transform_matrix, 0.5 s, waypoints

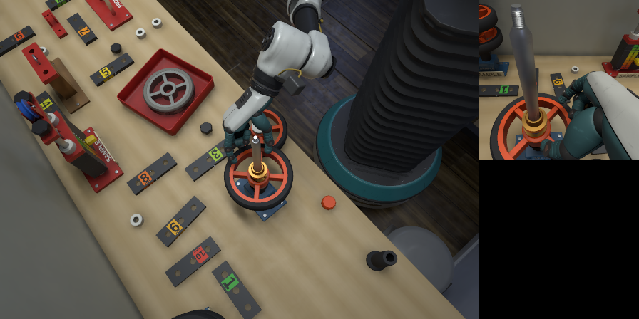R 505 -440 988, 44 27 -86, 54 -84 1, 38, tips 15 10 124, 15 84 126, 6 43 74, -10 41 66, -22 40 59. Base. Camera 749 -342 1626, -33 -17 -93, -28 96 -8
matrix: 0.720 0.536 0.441 0.505 0.461 -0.844 0.273 -0.440 0.518 0.006 -0.855 0.988; gripper: 0.038; thumb: 0.015 0.010 0.124; index: 0.015 0.084 0.126; middle: 0.006 0.043 0.074; ring: -0.010 0.041 0.066; little: -0.022 0.040 0.059
base: 0.000 0.000 0.000

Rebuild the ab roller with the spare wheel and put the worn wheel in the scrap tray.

matrix: 0.841 0.196 0.504 0.433 0.169 -0.981 0.100 -0.467 0.514 0.001 -0.858 0.963; ring: -0.010 0.041 0.065; little: -0.021 0.039 0.059
